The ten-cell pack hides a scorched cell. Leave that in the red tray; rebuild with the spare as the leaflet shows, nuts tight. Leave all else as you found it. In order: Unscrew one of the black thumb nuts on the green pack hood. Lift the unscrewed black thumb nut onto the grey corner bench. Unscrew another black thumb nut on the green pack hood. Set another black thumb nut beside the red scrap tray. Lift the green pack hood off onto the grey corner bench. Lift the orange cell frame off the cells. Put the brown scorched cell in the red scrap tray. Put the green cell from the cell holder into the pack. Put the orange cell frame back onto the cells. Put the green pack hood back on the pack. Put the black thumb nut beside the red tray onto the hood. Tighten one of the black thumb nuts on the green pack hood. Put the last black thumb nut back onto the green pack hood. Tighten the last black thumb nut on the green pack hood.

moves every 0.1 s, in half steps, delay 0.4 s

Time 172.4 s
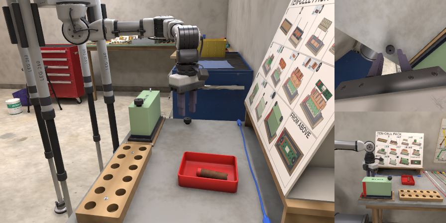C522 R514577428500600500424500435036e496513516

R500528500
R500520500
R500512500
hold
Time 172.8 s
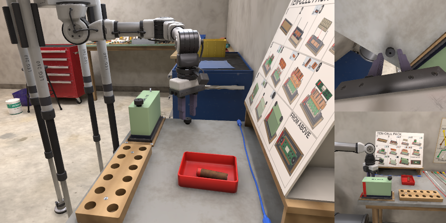C522 R514580427500600500424500436036e496514516

hold
hold
R500500500500500500485
hold
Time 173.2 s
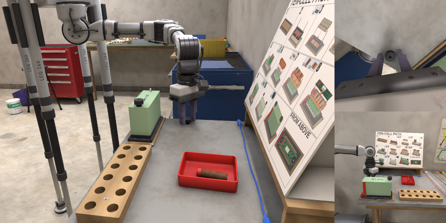C522 R514584427500600500424500436036e496517515

hold
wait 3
R500492500500498500500
R500480500500496500500
R500462500500486500500
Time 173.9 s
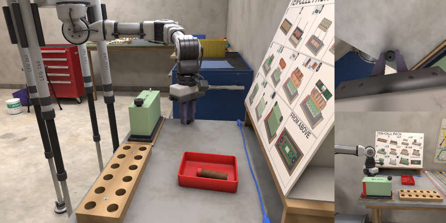C522 R514584427500600500424500436024e496517515

R497444500500470500500
R494426501500450500500
R492410501500430500500
R482402504500416500500
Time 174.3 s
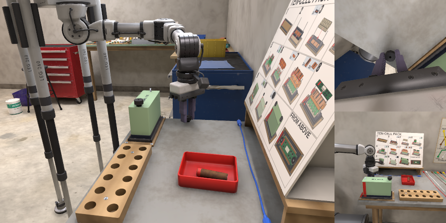C522 R514581427500600500425500433024e496516516

R471402505500410500500
R457408507499406502500
R443418509499402502500
R429436511502406501500
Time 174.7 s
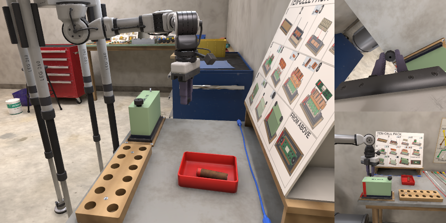C522 R513564427500600500460500408024e495507516

R416460514502416501500
R419484513500430503500
R433506509499446502500
R455518506499464502500
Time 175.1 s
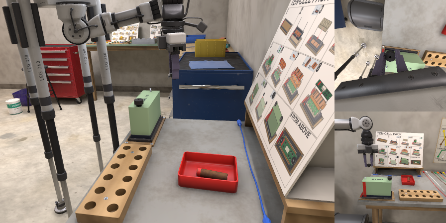C522 R502545429500600499530499404024e493495519

R478522503500478500500
R494520501502488501500
R500514500
R500508500
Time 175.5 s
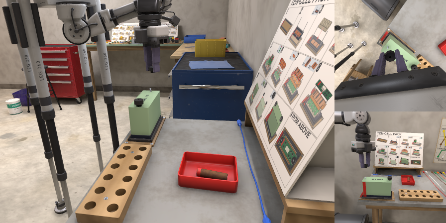C522 R486543432500600500570500429024e491487522

hold
hold
hold
R500510500
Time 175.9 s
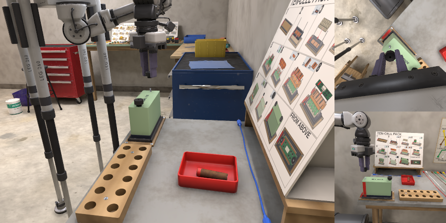C522 R485546432500600500575500434024e491487522

R500522500
R502528501e503520502
R502530501
R500526500
R500518500498500499500
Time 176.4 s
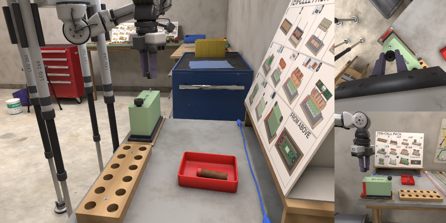C522 R485547432500600500575500434024e491487522

R500516500
R500514500
R500512500
R500508500
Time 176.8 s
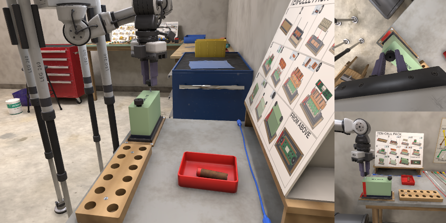C522 R485553432500600500575500434024e492491522

R500504500
hold
hold
R500502500500546500500
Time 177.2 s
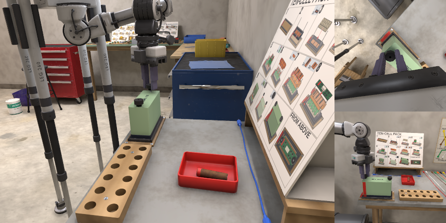C522 R485556432500600500575500434024e492492523

R500502500500594500500
R500502500500612500500
R500502500501614498500
R500502500501614498500e506526499
R500502500500614500500
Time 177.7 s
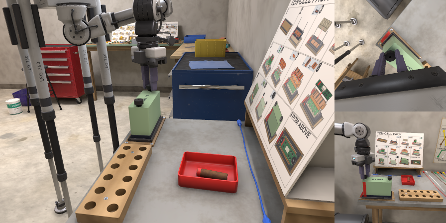C522 R485557432500600500566500425024e492493523

R500502500500612500500
R500502500500612500500
R500502500500614500500
R500502500500614500500
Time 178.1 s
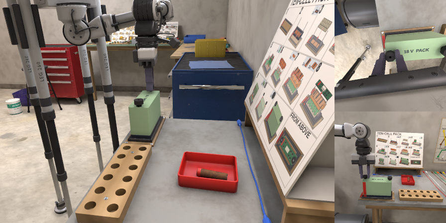C522 R485557432500600500487500401024e493498523

R500502500500612500500
R500502500501612498500e504524495
R500502500501614498500
R500502500500614500500
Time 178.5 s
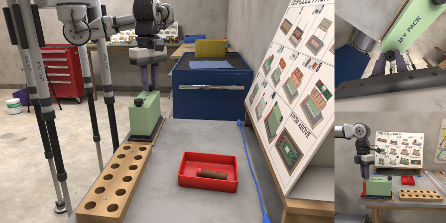C522 R485557432500600500417500444024e494502523

R500502500500612500500
R500502500500612500500
R500502500500614500500
R500502500500614500500
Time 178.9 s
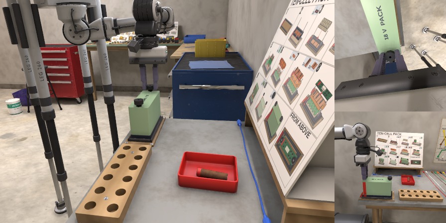C522 R485557432500600500403500525024e495506522

R500502500500612500500
R500502500500612500500
R500502500500614500500e501520498
R500502500500614500500
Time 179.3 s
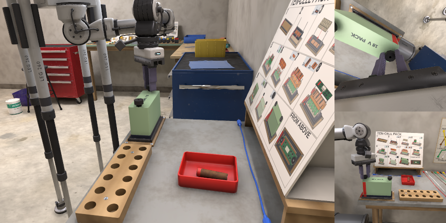C522 R485557432500600500455500589024e495509522

R500502500500614500500
R500504500498612499500
R500504500498612499500
R500504500500606500500
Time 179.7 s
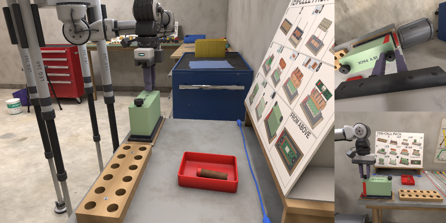C522 R485557432500600500537500593024e495511522

R500504500500566500500
R500502500500524500500
hold
hold
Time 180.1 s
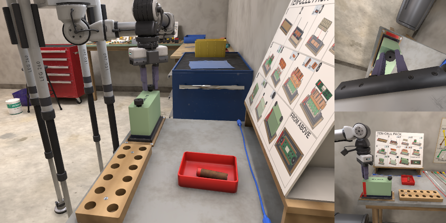C522 R485557432500600500594500534024e495513521

R500502500500498500510
R500502500500498500509
hold
hold
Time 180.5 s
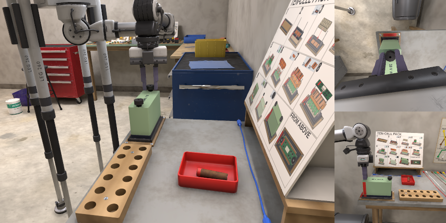C522 R485557432500600500600500504024e495514521

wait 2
R500500500500492500500
R500500500500452500500
R500500500500410500500e498460503
R500500500500388500500
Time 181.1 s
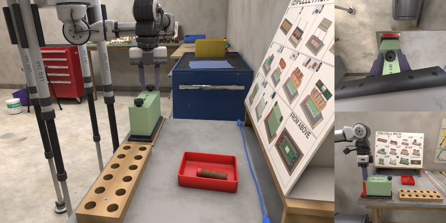C522 R485557432500600500600500505033e495514521

R500498500500384500500
R500500500500384500500
R502500501499384502500
R500500500499384502500
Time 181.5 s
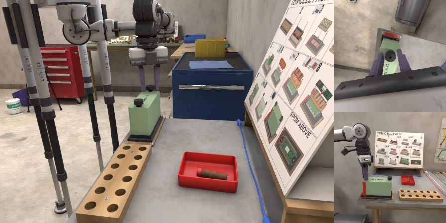C522 R485557432500600500592500539033e495510522

R500500500500384500500
R500500500500384500500
R500500500500386500500
R500500500499386502500
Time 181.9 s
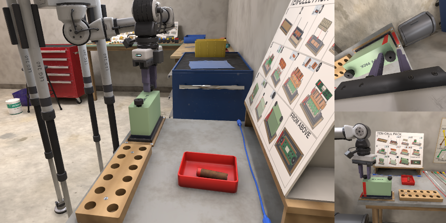C522 R485557432500600500530500595033e494505522

R500500500499384502500
R500498500500384500500
R500498500500384500500
R501500498500384500500
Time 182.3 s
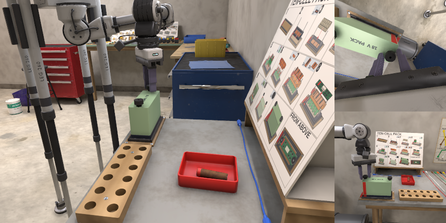C522 R485557432500600500446500584033e494501523

R500500500500384500500e498492499
R500500500500384500500e500500500
R500500500500384500500
R500500500500384500500
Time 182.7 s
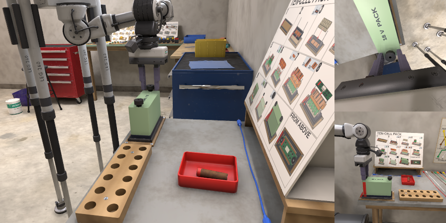C522 R485557432500600500401500513033e493496523

R498500499498386499500
R500500500498386499500
R500500500499384502500
R500498500499384502500
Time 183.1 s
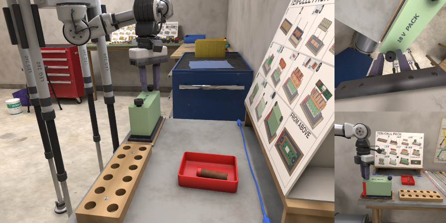C522 R485557432500600500426500433033e492494522

R500500500500384500500e492474497
R500500500500384500500e497488498
R500500500500392500500
R500500500500432500500
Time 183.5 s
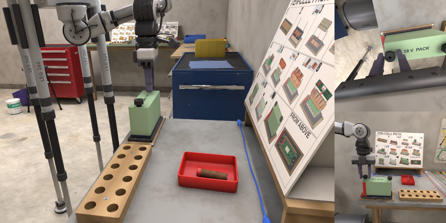C522 R485557432500600500503500400033e491488522

hold
hold
hold
R500500500500500500488
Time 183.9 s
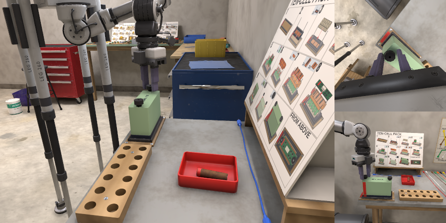C522 R485557432500600500577500437033e489483522

hold
hold
hold
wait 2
R500500500500526500500e505516504
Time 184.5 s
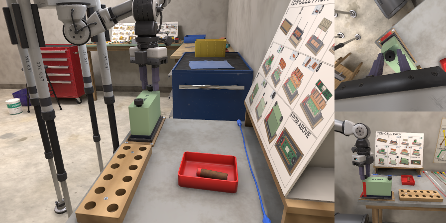C522 R485557432500600500584500445033e489482522

R500500500500572500500
R500500500500604500500
R502500501500614500500
R502500501500614500500
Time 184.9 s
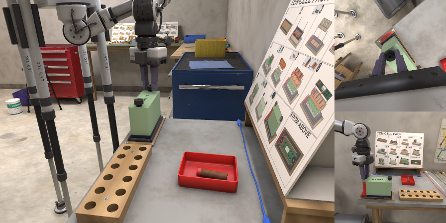C522 R485557432500600500584500445024e489482522

R501500498501614498500
R501500498501616498500
R501500498500616500500e507530501
R501500498500616500500
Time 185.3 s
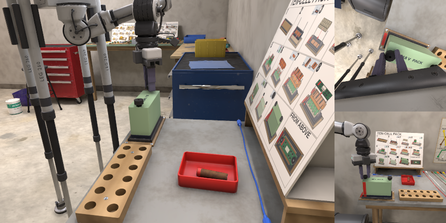C522 R485557432500600500531500405024e491488523

R501500498501616498500
R500500500501614498500
R501500498500614500500
R501500498500616500500
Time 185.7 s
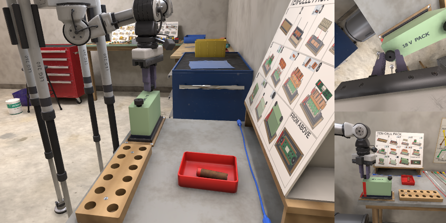C522 R485557432500600500448500415024e492494523

R501500498500616500500
R500500500500616500500
R500500500500616500500
R500500500500616500500
